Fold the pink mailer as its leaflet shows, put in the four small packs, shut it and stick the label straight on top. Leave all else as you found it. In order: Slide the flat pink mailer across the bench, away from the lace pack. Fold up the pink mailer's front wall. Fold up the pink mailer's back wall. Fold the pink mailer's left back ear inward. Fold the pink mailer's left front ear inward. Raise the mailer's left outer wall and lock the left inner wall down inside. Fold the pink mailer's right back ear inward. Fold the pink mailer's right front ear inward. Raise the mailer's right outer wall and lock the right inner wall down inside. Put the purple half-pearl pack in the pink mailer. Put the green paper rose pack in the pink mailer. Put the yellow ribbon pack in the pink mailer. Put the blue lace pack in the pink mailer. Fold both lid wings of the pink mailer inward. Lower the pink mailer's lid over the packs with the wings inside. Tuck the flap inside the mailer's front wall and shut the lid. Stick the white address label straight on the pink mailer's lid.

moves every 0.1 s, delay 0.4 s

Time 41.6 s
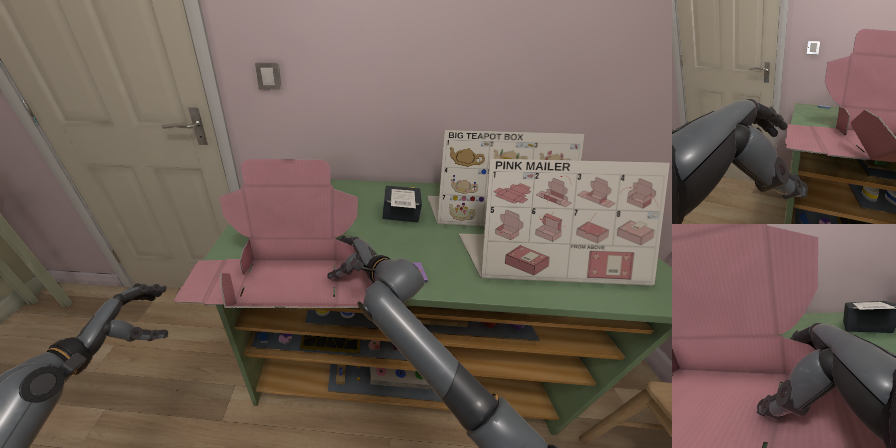C535 R500624387431565530516473595077t524501624i528596625m506594624r484589621e571621271 L402628344558560555537541417080t517502624i528406625m506405625r483405621e401615211

L512533504i500496500r500496500
L518524509i500499500
L520512513i500499500
L514490510502499501500
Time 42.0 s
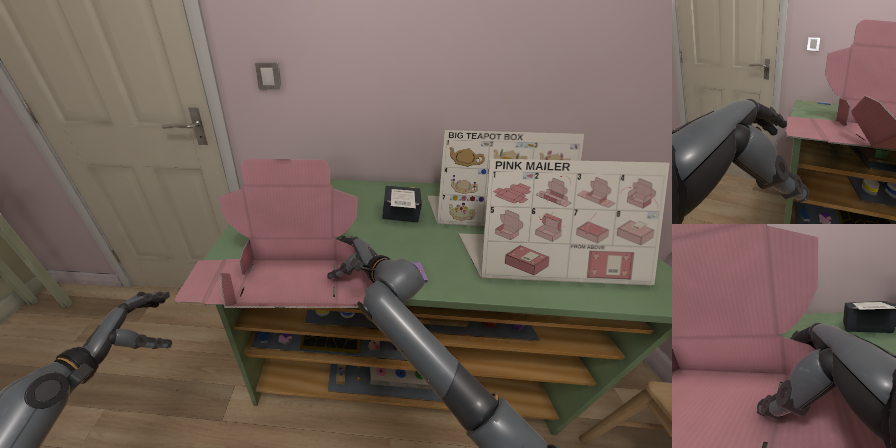C535 R500624387431565530516473595077t524501624i528596625m506594624r484589621e571621272 L403636343558560555537541417092t517508623i529399625m506399625r483399621e402616211

L507470505504497503500
L507462503504496504500
L512461504505496504500
L518463506505496504500
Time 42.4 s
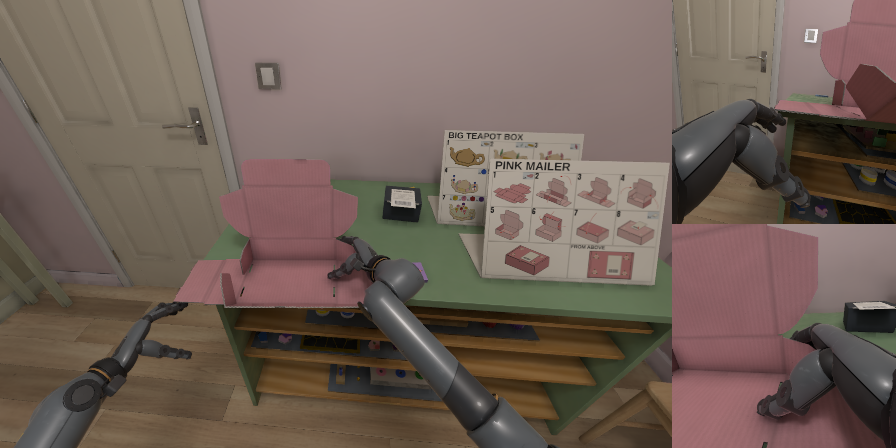C535 R500624387431565530516474595077t524501624i528596625m506594624r484589621e571621271 L410646346558560555537541417096t517511623i529396624m506395625r482395621e406619214

L524467507505496504500
L530472508506496505500
L535478508506496505500e536511509
L540486507506495505500e532507505
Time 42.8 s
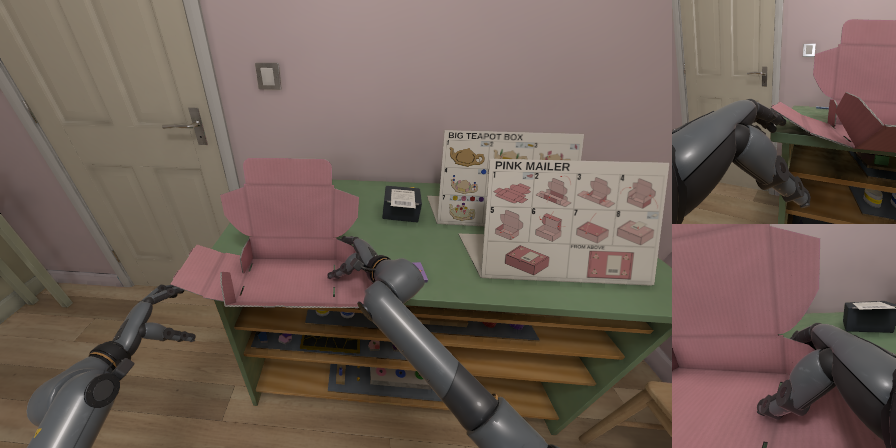C535 R500624387431565530517474595077t524501624i528596625m506594624r484589621e571621272 L414631348552559562539548422096t517511623i529396624m506395625r482395621e414624214

L541491507506495505500e533504503
L526496505504498504500
L509499503i500499500
L500501501500500500500
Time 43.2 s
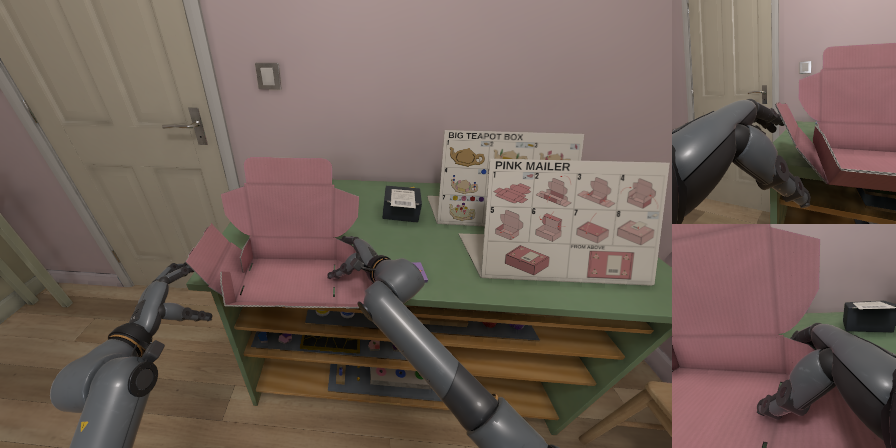C535 R500624387431565530517474595077t524501624i528596625m506594624r484589621e571621271 L426618352544557570540557428096t517511623i529396624m506395625r482395621e431630218

hold
hold
R501510500501502498500t493499500i500498500 L501500503500500500500t500501500i500502501m500503500r500502500
R501510499502502498500t493502500i500496500m500499500 L501499505501499499500i499508501m500508500r501508500e501501503
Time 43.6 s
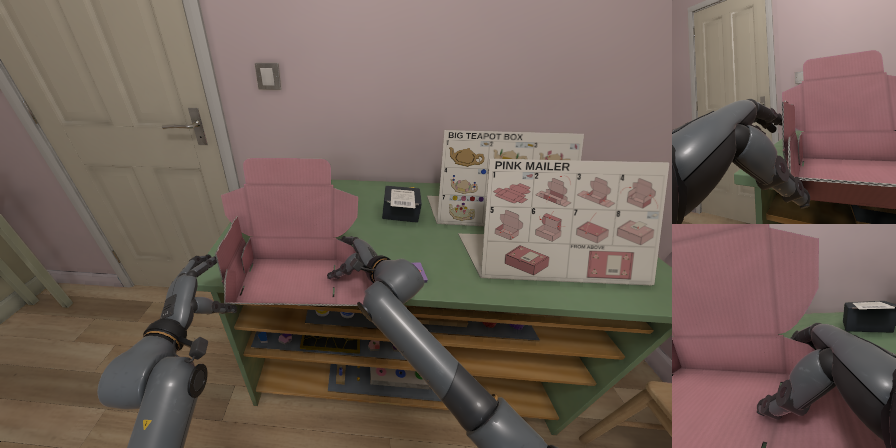C535 R500625387431565530517473595077t524501624i528596625m506594624r484589621e571621271 L437616354537555575540563434096t517511622i529395624m506395625r482395621e440631218

Rt493502500 L501498505502498499500i499511501m500512500r501511500e502501503
Rt493503500i500495501m500497500r500497500 L502498505i499512500m500512500r501511500e503501503
Rt493501500i500497501 L502499505501499499500t501497501i500505500m500499500r500505500e506500504
Rt493500500 L502499505501498498500t501485504i500502501m500499500e508500504
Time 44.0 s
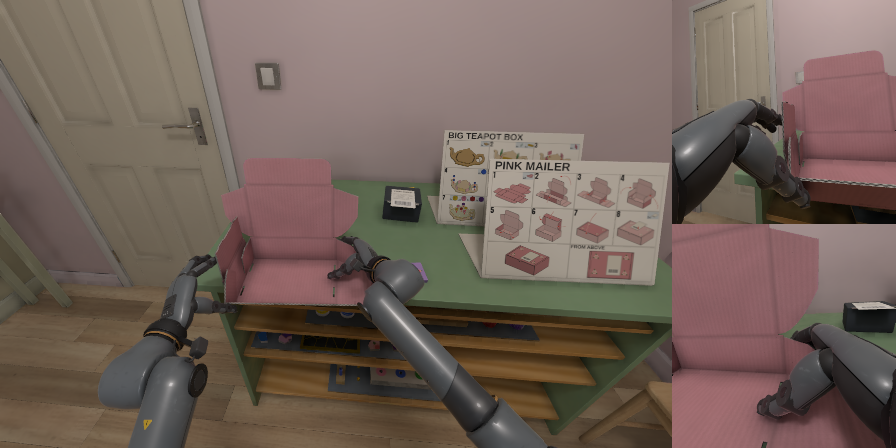C535 R500625386431565531518473595076t524502624i528596625m506594624r484589621e570621271 L437616354537554575541563434096t516512622i529396624m506396625r482395621e441631219

Rt493499500i500498500 L502499505502498499500t501472505i500508502m500503500e509501504
L502498505502498499500t501464504i499514502m500508500e510501504
Rt493498499 L501497505502498499500t501477502i499512501m500505500
R501509502500501498500i500498500m500501500 L502497505t501491500i500508499m500504500r500504500
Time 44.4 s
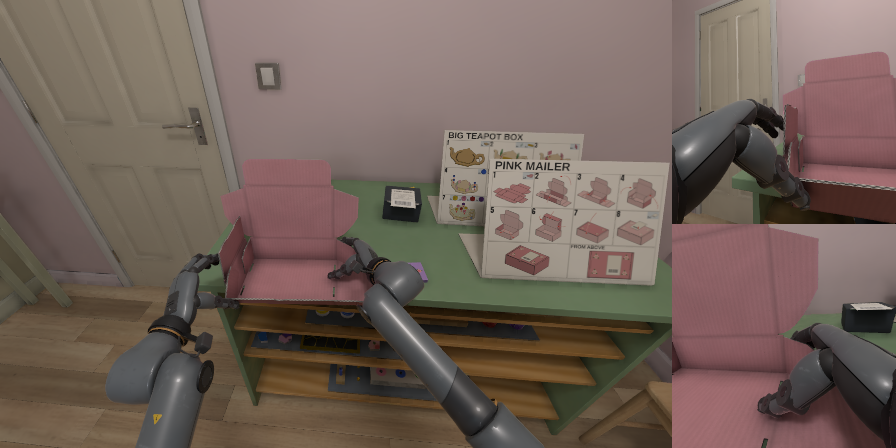C535 R500625386431565532518472594072t524504624i528593625m506591624r484587621e570622270 L437614356536552577543564436088t516512622i528407625m506407625r483408621e442631220

L501499504t501505499i500503499m500501500
Rt492497500 Lt501509498i501498499r500504500
R500509501 Lt501507498i501498499m500502500r501506500
Li501498499r501507500
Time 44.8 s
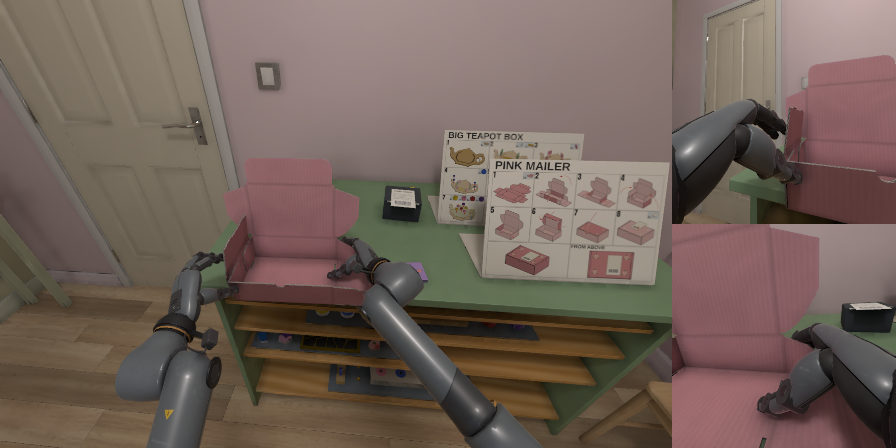C535 R500625386431565533518472594072t525504624i528594624m506591624r484586621e570622270 L438613357535549580546565440054t516485627i527417627m506411625r483407621e446632222

Lt500502499
Lt500499500m500503500r500504500
Lt500498500i500501500r500503500
Lt500497500m500503500
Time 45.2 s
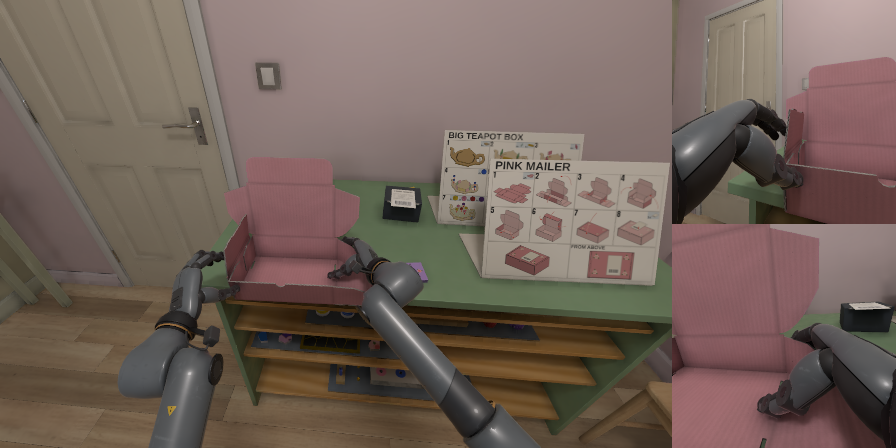C535 R500625386432565533519472594073t524504624i528594624m506592624r484586621e569622270 L438613358535549580547565440059t516491626i527418626m506413625r484412621e447632222

R500510501502500498500 L501500502501500504500
R500511501505500498500 L503499504501501511500i500502500m500502500r500502500
R500512500505500498500 L504499505501501516500i500501500
R499512501503500497500 L505498506502502518500t501500500
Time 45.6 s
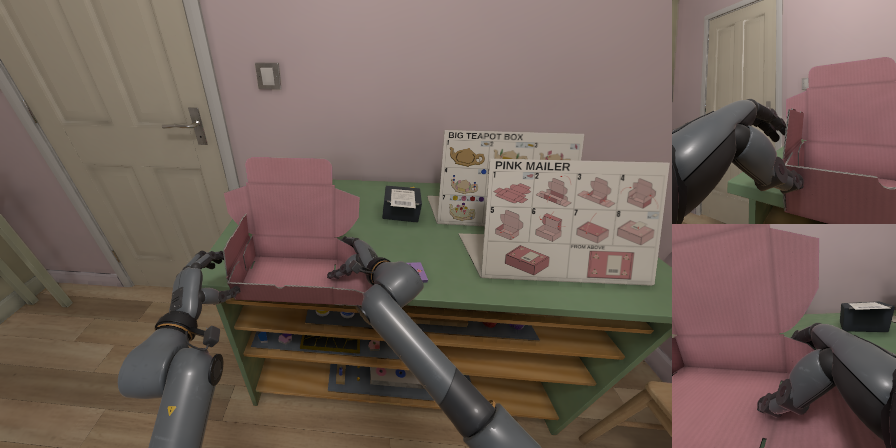C535 R500625386431565533519473594072t524504624i528594624m506592624r484586621e569622270 L438613358535549580547565440060t516493624i527417625m506416625r484420621e446632222

R499512502502500497500 L506498506502502519500
L506498506501502518500i500499500
L506499505501501518500t500500499m500499500
L507501503501501518500
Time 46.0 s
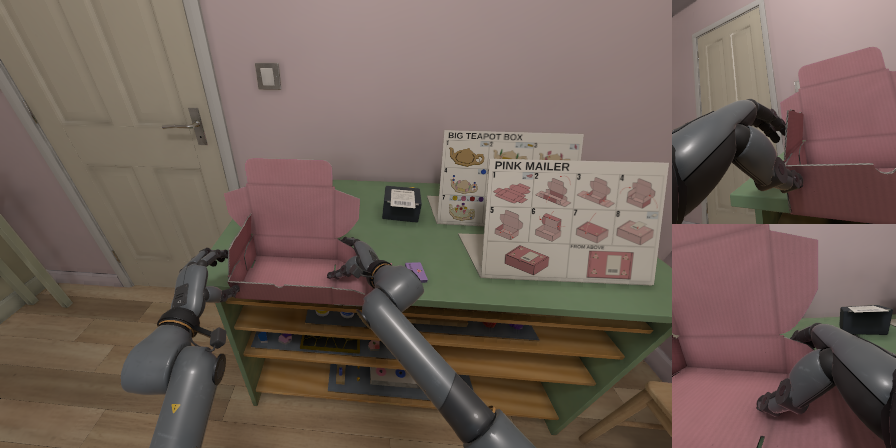C535 R500625386431563536519469593072t526505624i528594624m506592624r484586621e569623268 L439612359527554580533573440058t516492624i527418625m506418625r485422621e444632223

L507502502501501518500
L507502502501500519500t500500501
L507502503501501519500t500500501
L507503503500502518500
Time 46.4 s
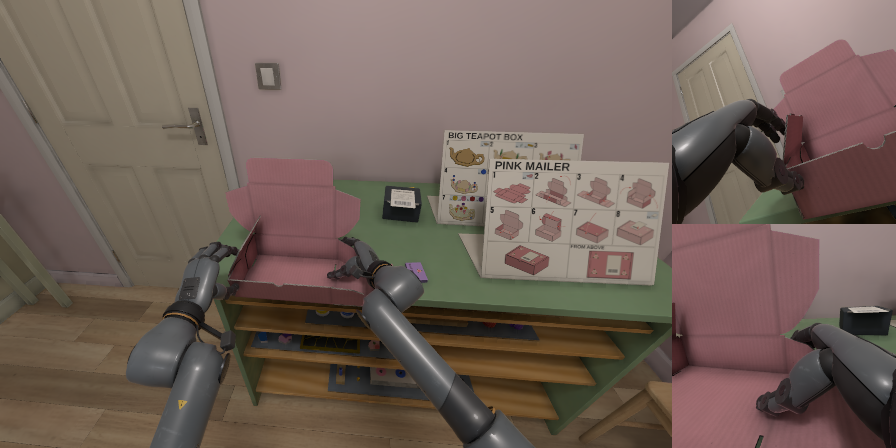C535 R501625386431563536519468593072t527505624i528594624m506592624r484586621e569623268 L441611360513558580510580441060t516494624i527417625m506418625r485422621e438632225

L506505502499505516500t500499500
L505507502496508515500
L504508503495510514500
L503508503494511514500
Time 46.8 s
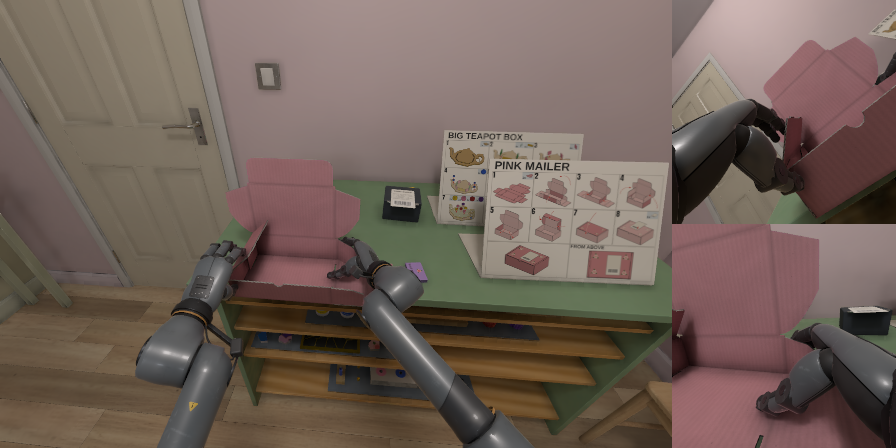C535 R500625386431563536519468593072t527505624i528594624m506592624r484586621e569623268 L443611361497559581486580442061t516495624i527417625m506418625r485422621e435631226

L503507503493511513500
L502506503490511511500
L500506502488510510500
L499505502487510509500
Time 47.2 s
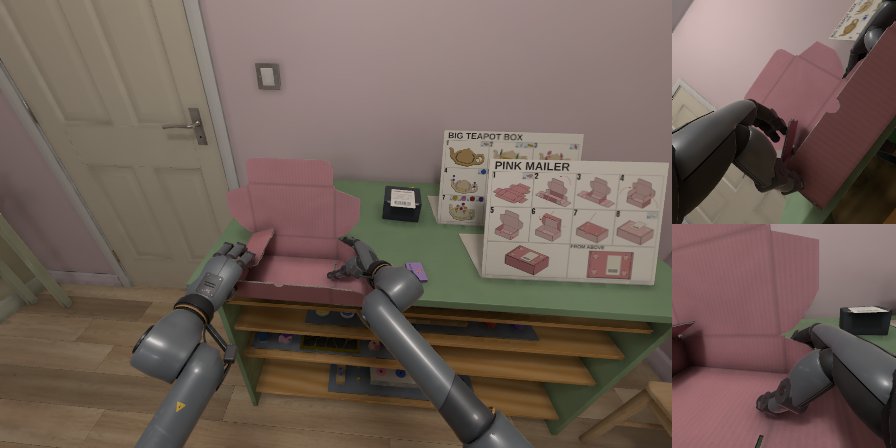C535 R500625386431563536519468593072t527505624i528594624m506592624r484586621e569623268 L445613361493562578462571441061t516495624i527417625m506418625r485422621e419628228

L498504503486510508500
L498504503485510508500i500496500m500494500r499490500
L498504503485510506500
L498503503491506503500i500497500
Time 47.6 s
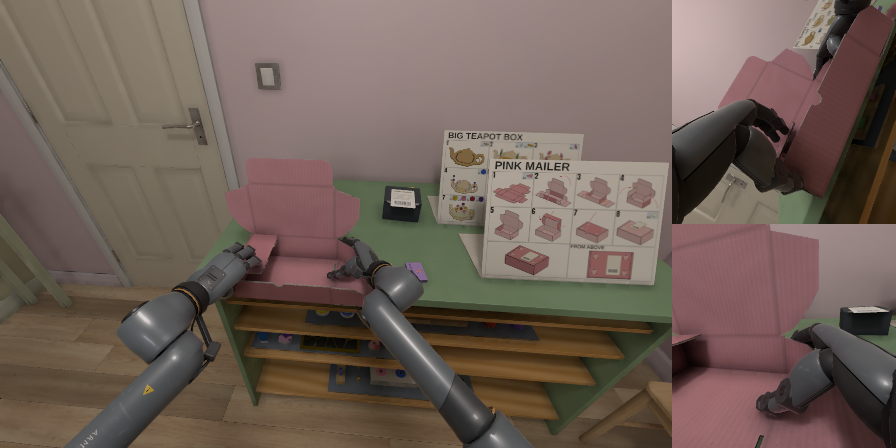C535 R500625386431563536519468593072t527505624i528594624m506592624r484586621e569623268 L445615361494572570442554439061t516495624i527416625m506418625r485422621e396614236

Li500499500
hold
R500501501500500500500
L500501502
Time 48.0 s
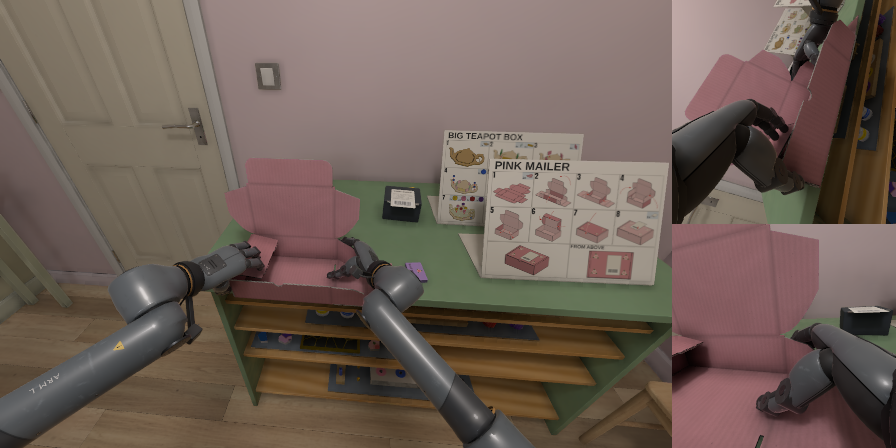C535 R500625386431563536519468593072t527505624i528594624m506592624r484586621e569623268 L445616361495583555428536440066t516495624i527411625m506413625r484413621e381592247

R499503502 Li500501500
hold
Li500502500
hold
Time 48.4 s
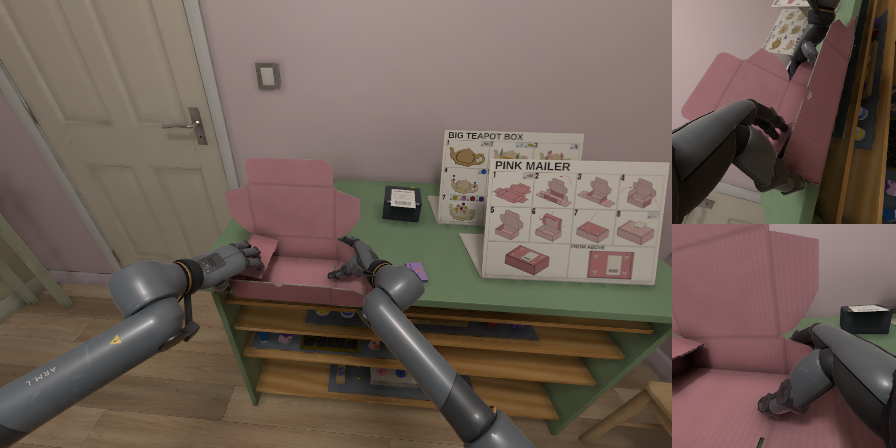C535 R500624386431563535519469593072t524504624i528594624m506592624r484586621e569623268 L445616361496584554428535440067t516494624i527410625m506412625r484412621e380589248

R500510502502500497500 L499502501496502501500
R501517502503500495500 L497503502492506502500i500502500
R501520503502500495500 L496503504488509503500
L496503507486510503500
L496503509486511502500i500504500
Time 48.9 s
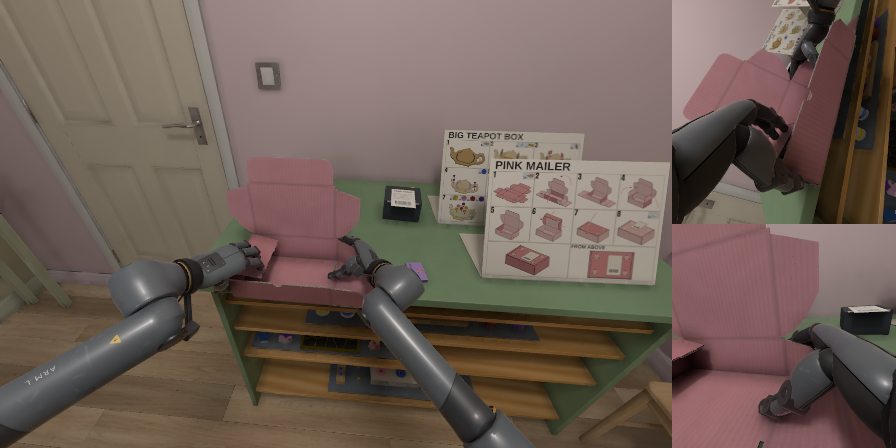C535 R500624386430562535519469593074t522502624i528593624m506592624r484586621e569623268 L445616361496584554428535440066t516494624i527411625m506412625r484412621e380589248

L495505509487513500500
L496506509488514498500
L497506510488515497500
L497507511488515498500i500499500m500501500
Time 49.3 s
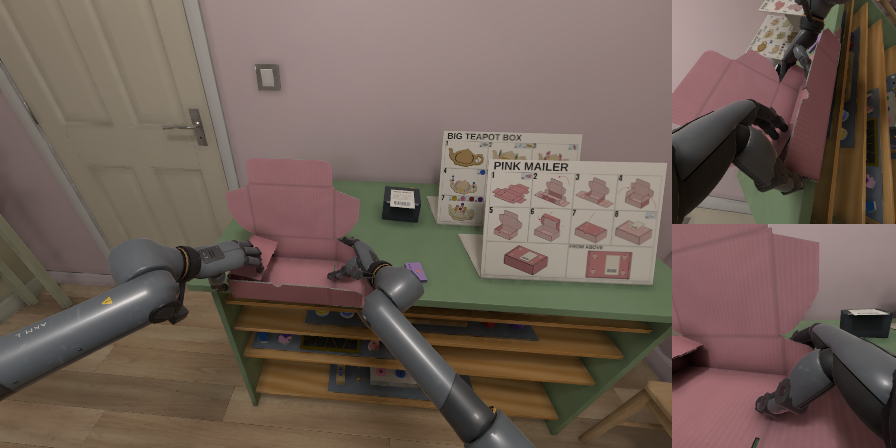C535 R500625386432563536518467593073t527503624i528594624m506592624r484586621e569623269 L444617363498591541420524445067t516494624i527411625m506412625r484412621e377575256

L498507511489515498500
L497508511490516499500m500502500
L495510512492517502500i500499500
L494512513494517503500
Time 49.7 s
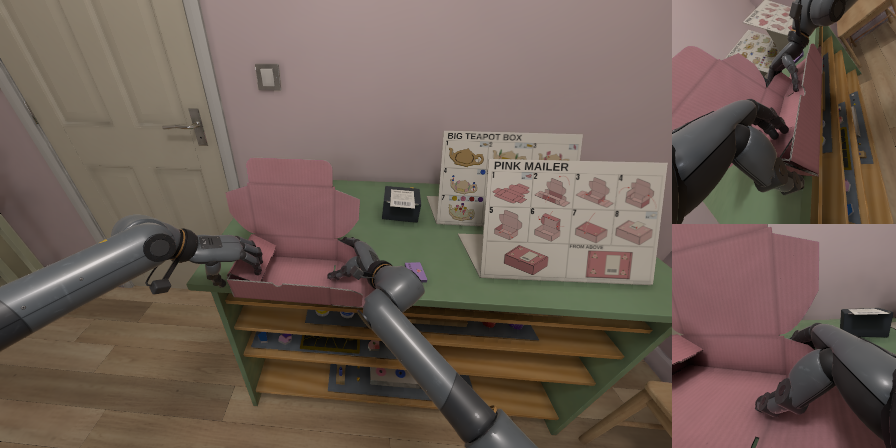C535 R501625386431563536518467593073t527503624i528594624m506592624r484586621e569623269 L442618365506596526411517457065t516494624i527414625m506411624r484412621e380572266

L494513513495517503500
L496510510496511503500
L497507506498504503500
L497506503499500502500m500502501r500501500
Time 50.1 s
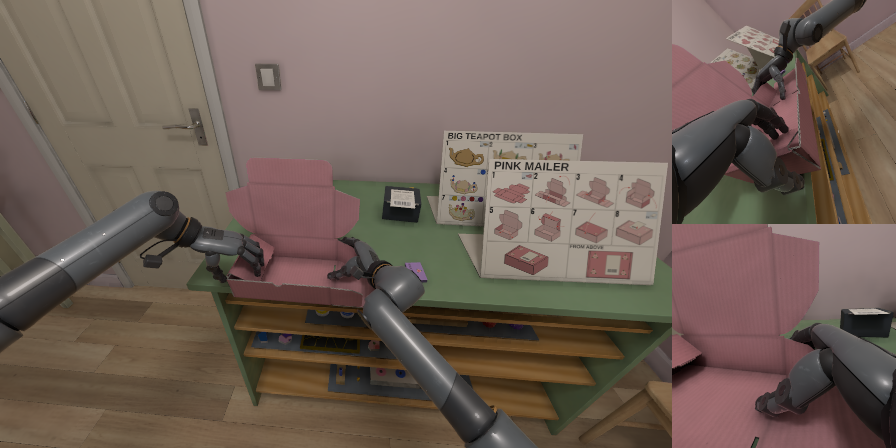C535 R501625386431563536518467593073t527503624i528594624m506592624r484586621e569623269 L441620368513599507403514481066t516494624i527413625m506411624r484412621e389576279

hold
Lt501501500m500501501r500500499
L506506505499503503500t501497500i500501500r500499500
L519507508499508506500m500501500
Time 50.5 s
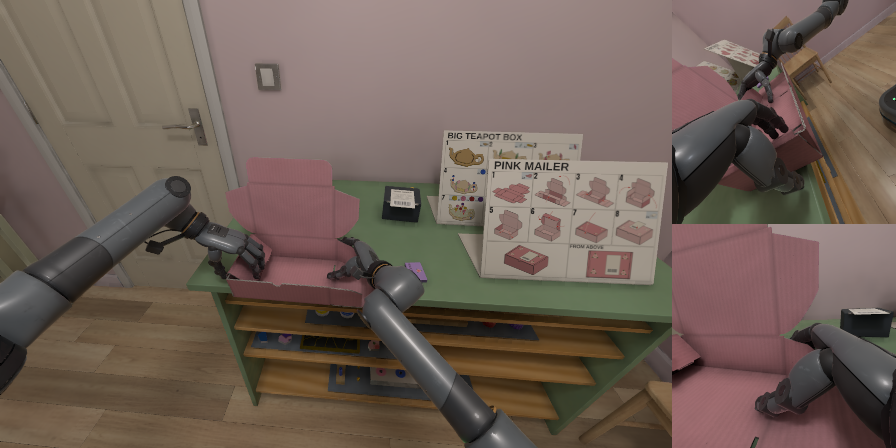C535 R500625386431563536518467593073t527503624i528594624m506592624r484586621e569623269 L440622370512599501401512499066t516494624i527412625m506411624r484411621e397575288

L519505508500507506500m500500499
L508503505t500497499
Lt499492500i500505501m500502500r500501500
Lt500478499i499512500m500506500r500503500
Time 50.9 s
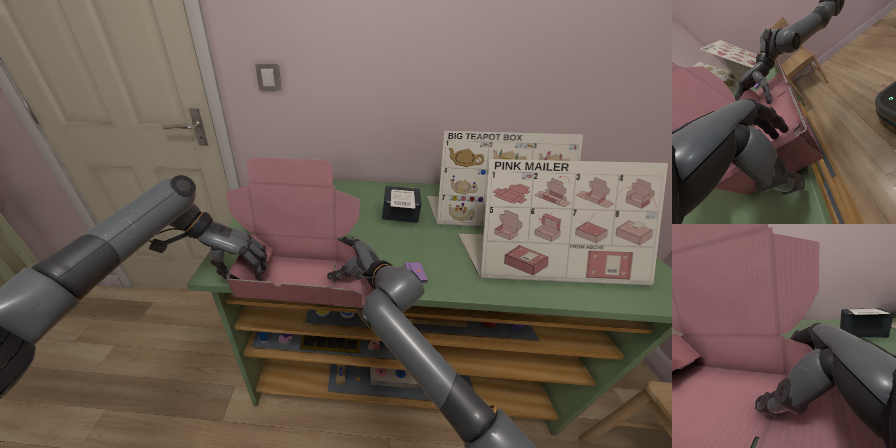C535 R501625386432563536518467593073t527504624i528594624m506592624r484586621e569623269 L443623371510600500401510503065t517493624i527412625m506411625r484411621e398575289

Lt502467495i499519499m500510499r500504500
L499502503t502466494i499519498r500505500
L498502503t503464493i498520498m500507499r500505500
L499501503i498520498m500505500r500505500
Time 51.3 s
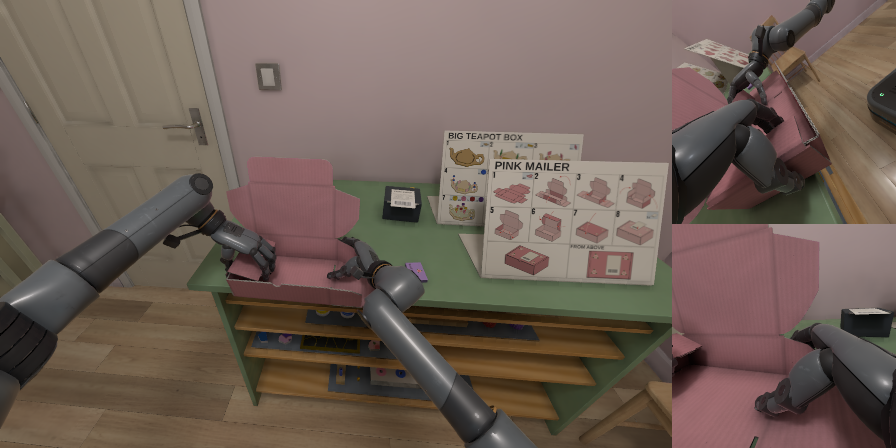C535 R501625386432563536518467593073t528503624i528594624m506592624r484586621e569623269 L446624372506600500400506507064t517493624i527413625m506412624r484411621e403575292

L499501503r500505500
L498501502i498521498
L497501502
L496501502
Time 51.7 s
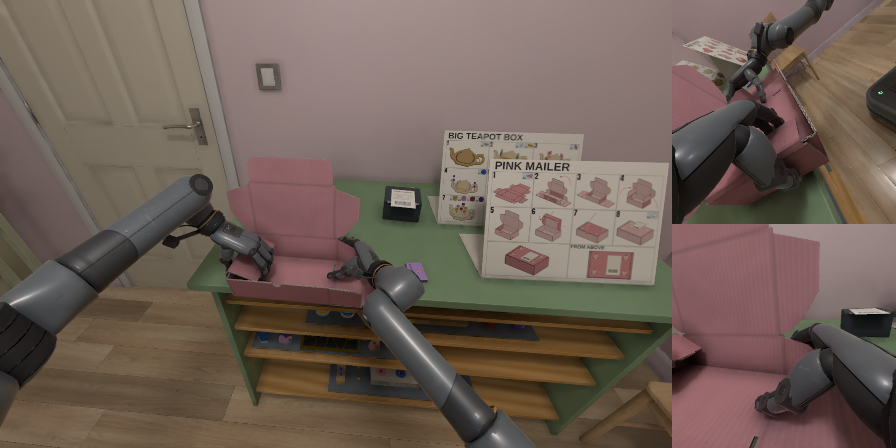C535 R501625386431563536518467593073t528503624i528594624m506592624r484586621e569623269 L445624372504600500400504506052t516488623i527416624m506422623r484416621e402575292

L495501502
L495501502
L495502502
L494502502
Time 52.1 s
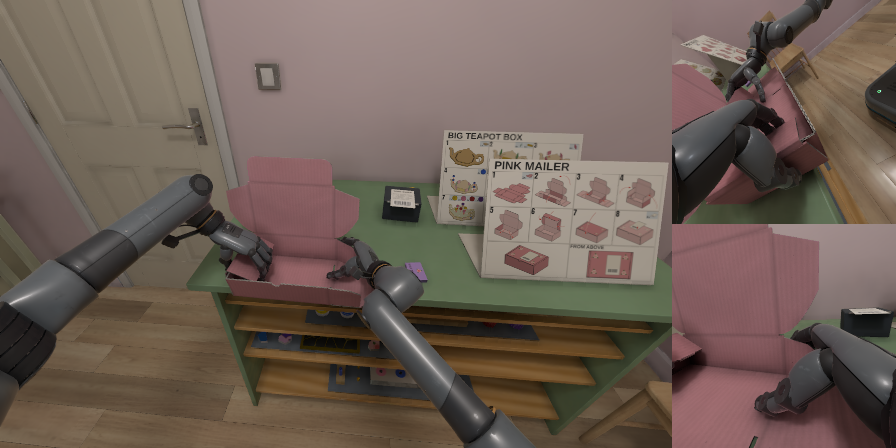C535 R500625386431563536518467593073t528503624i528594624m506592624r484586621e569623268 L445624372503600500400503507051t516487623i527416624m506423624r484417621e402575292

L494502502
L494502502
L493502502t505471494m500503499r500505499
L493502501
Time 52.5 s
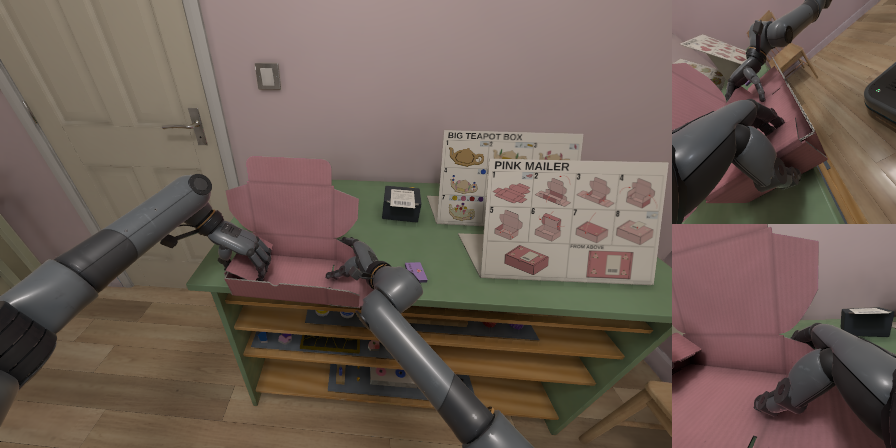C535 R500625386431563536518467593073t529504624i528594624m506592624r484586621e568623268 L444624372503600500400503507050t516486623i527416624m506423624r484416621e402575292

L492502501499500494500
L490502502499500491500
L489502502499500490500
Ri500499500 L489503502499500489500
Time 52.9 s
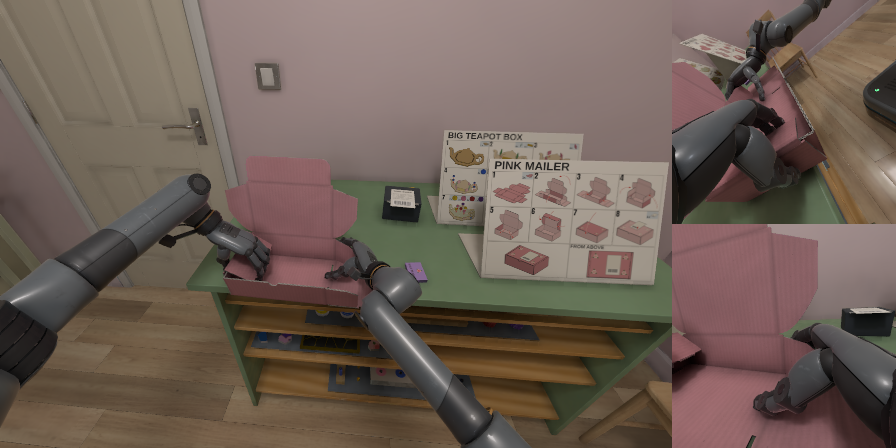C535 R499625386431563536518467592073t530503624i528594624m506592624r484586621e568623268 L443625372503600500400503507049t516485623i527415624m506422624r484416621e402575292

L489503502499499489500
L488504501499499489500
L489503501499499490500t506471494i498523498r500506500
hold
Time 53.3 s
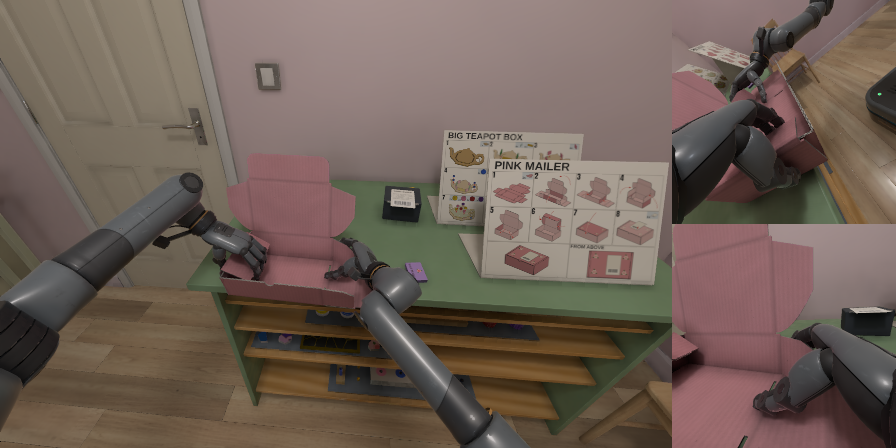C535 R499625386431563536519467592072t531504624i528593624m506592624r484586621e567623268 L441624372509600499401509508051t516485623i527414624m506421624r484414621e403575292

hold
L490503501500499493500m500507499r500506500
L489503501
L488503501499498492500
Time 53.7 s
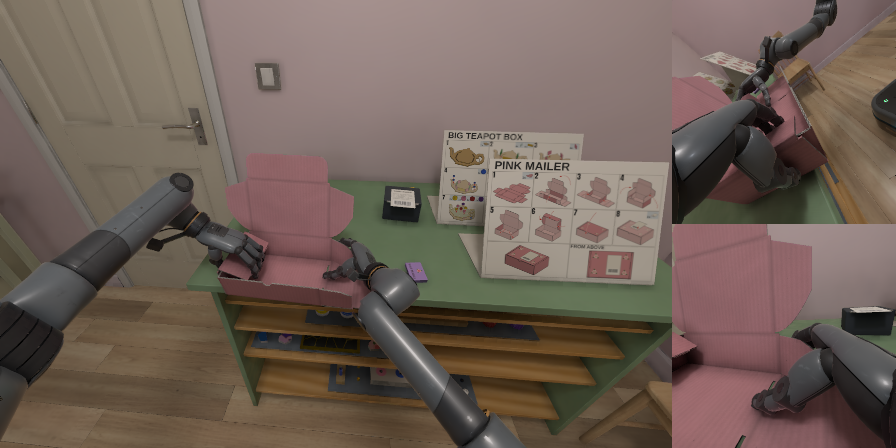C535 R499626386431563537519467592072t533504624i528593624m506592624r484586621e566624268 L440624373517599499402517508054t516486623i527412624m506419624r484412621e403576292

L488503501498498492500t503470494m500506499r500504500
Rt484497500i500499501m500499500r500499500 L492504501499499492500
L491504501499499492500
hold
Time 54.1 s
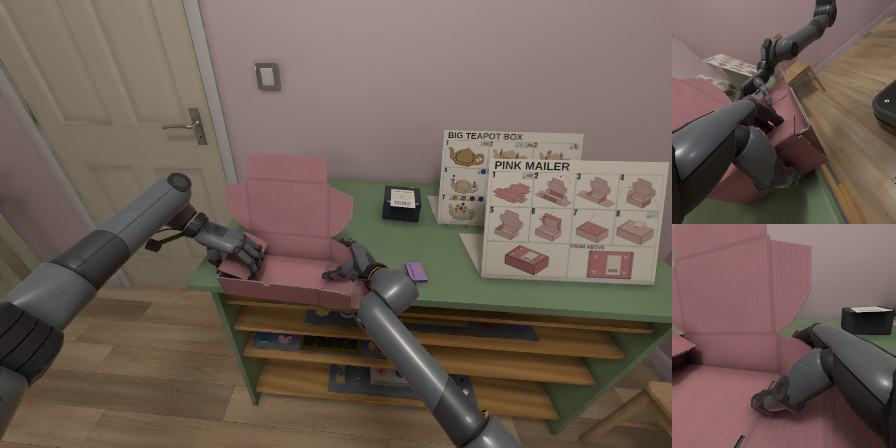C535 R499626386431563537520467592072t533504624i528593624m506592624r484586621e566624268 L438624373518598499402518509054t516486623i527411624m506419624r484412621e403576292

Ri500499500
hold
hold
R502501502498502495500 L496503501
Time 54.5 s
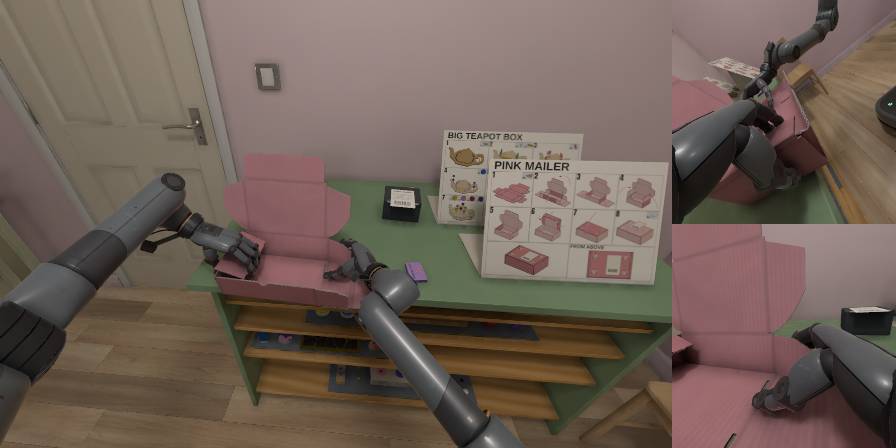C535 R499626386431563537519467592070t532505624i528592625m506591624r484586621e566624268 L437624373522598499403522508056t515487623i527411624m506418624r484410621e404576293

R499490502497504495500 L499502500
R498491502499503497500m500502500r499507500 L505502498499498494500
L511502495499496494500
R500503500m500499500r500498500 L515502493500496495500t506467493i498521498m500504499
R500505500 L515503494500497495500e491505491
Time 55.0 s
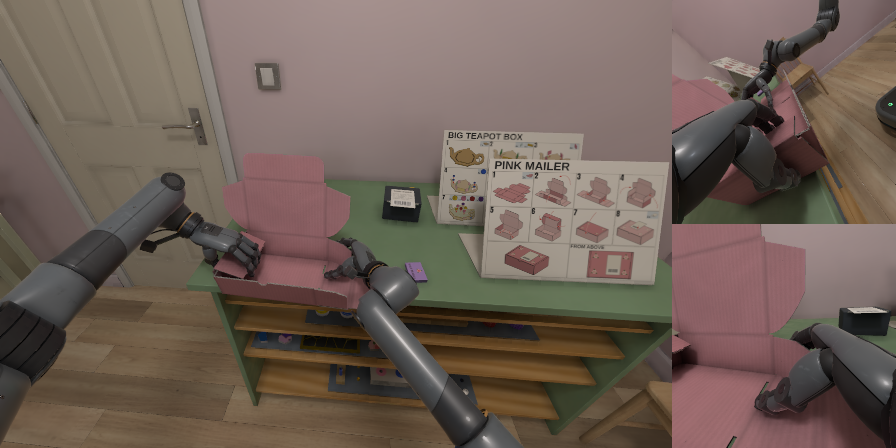C535 R499624386434565537521468592070t525504625i528592625m506591624r484586621e566624267 L437624373521598498403522508056t515487623i527411624m506419624r484411621e404576292

R500510500 L510503497
R498514500 L506503499
R496517500 L504503499t508465494i498518499m500502500
R496522500
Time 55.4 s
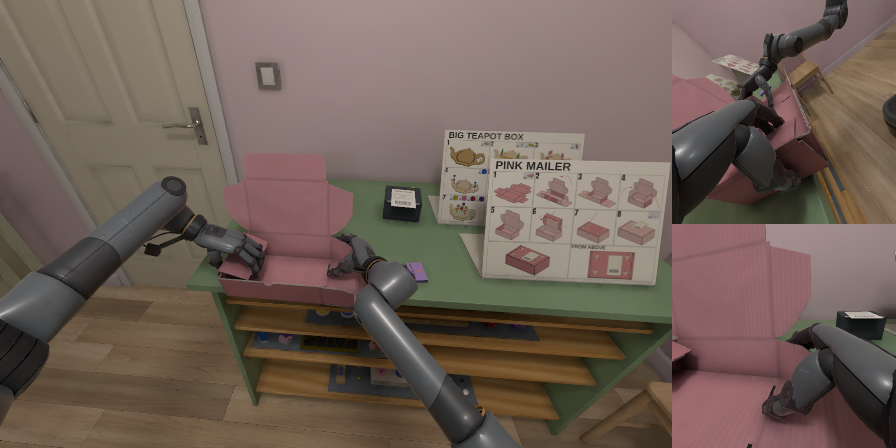C535 R499622386435566538522468592071t517504624i528592625m506592624r484588621e564624268 L441623371522598500402522503055t514490623i527415624m506421624r484413621e400578289

R496522501
Lr500503499
hold
hold
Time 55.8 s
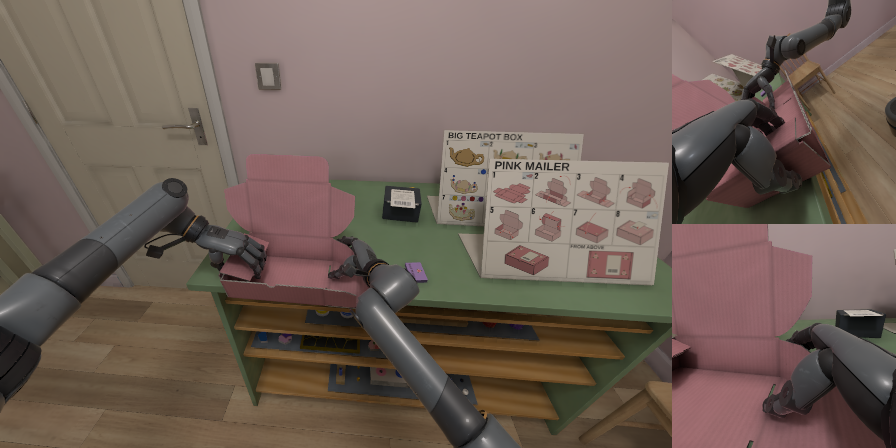C535 R500624385435565538522468592068t519507624i528593625m506590624r484585621e565624268 L442623371522597500403522502056t515492623i527416624m506422624r484414621e399577289

Lt499508500i501494501m500488501r499489500
Lt498512499i501487499m500487501r499487499
Lt498512499i501487499m500486501r499487499
Lt499507499i501486498m500486500r499487497
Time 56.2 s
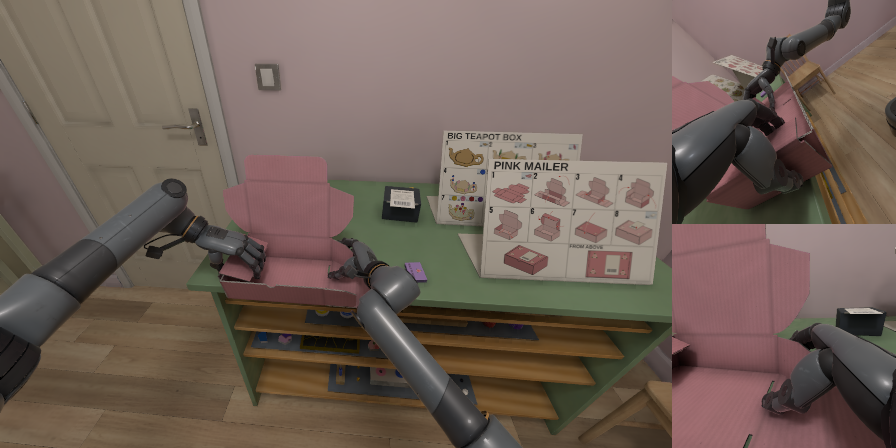C535 R500624385434565537521469593066t521510624i528594625m506590624r484585621e566624268 L442623371523597500403523502056t516492623i527416624m506422624r484415621e399577289

Lt500499500i501487497m500486499r499487497
Li501487496m500486498r499487496
Li501487495m500486497r499490497
Li501487494m500486496r499493498
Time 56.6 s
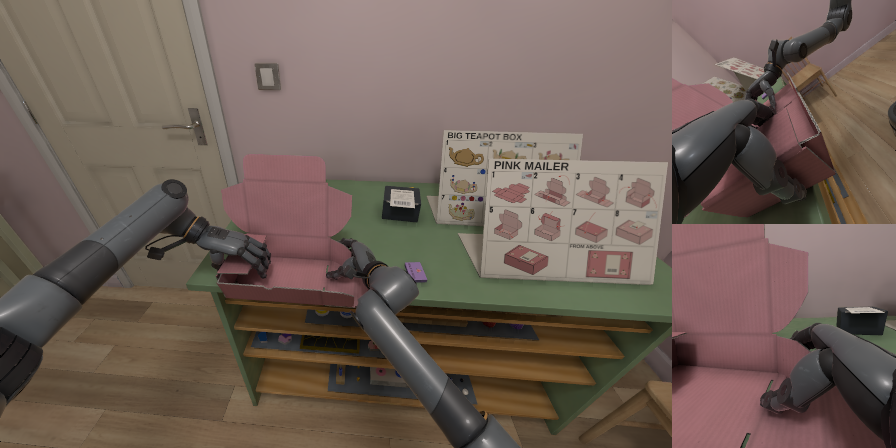C535 R499625385434565537521469593065t523510625i528593625m506590624r484585621e565624267 L443623370525597500403525503080t515504622i528405624m506410625r483403620e399578288

Li501490495m500487496r500495499
Li501493496m500490497r500496499
Lm500494498r500496499
Li500497499m500495499r500496499
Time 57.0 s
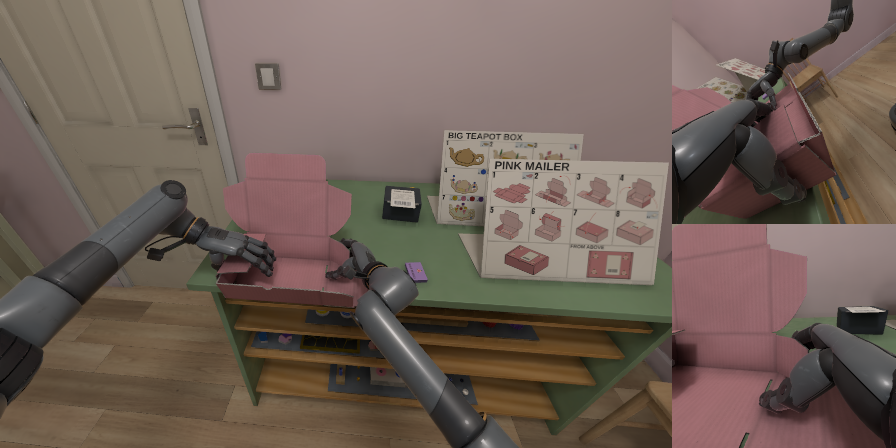C535 R499625385434565537522469593065t525510625i528593625m506590624r484585621e565624267 L443624370526597500404526502096t515505622i530386619m506389623r481386616e399578288

Lm500496500r500496499
Li500498500m500497500r500496499
Li500498499m500496499r500496499
Lm500496499r500497499
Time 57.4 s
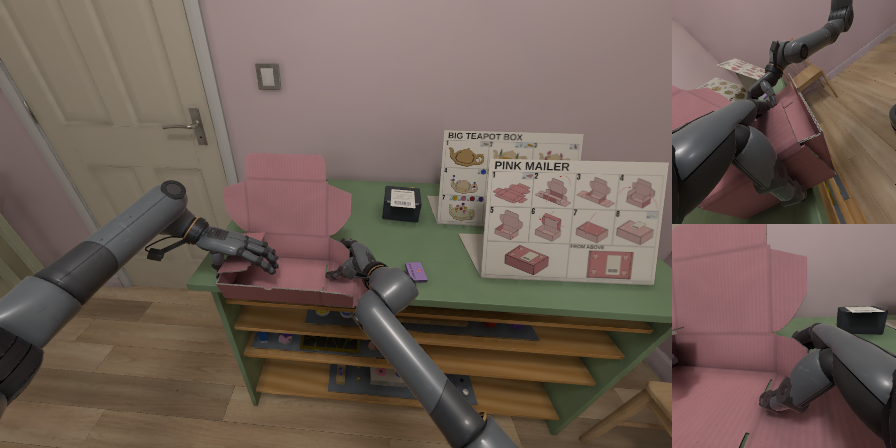C535 R499625385434565537522469593065t525510625i528593625m506590624r484585621e565625267 L444624370526596500404526502096t514506622i531377614m506377619r481380615e399578288

Li500496497
Li501495496
Li501495496
hold
